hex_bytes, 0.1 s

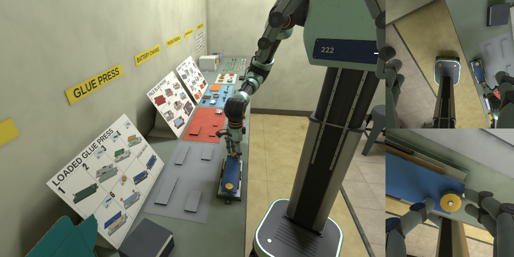R 155 603 772, 1 100 1, -20 0 98, 41, tips 0 -30 146, 12 29 147, -12 29 146. L 162 73 294, 0 100 0, -78 0 63, 126, tips 0 75 145, 12 -74 147, -12 -74 147. Base. Camera 663, -3 51 86, 100 5 0

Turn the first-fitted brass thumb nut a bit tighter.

8008017CE8007FE7C7AC9800800800800800800800800800800800800800800800000800800800800800800800800800800800800
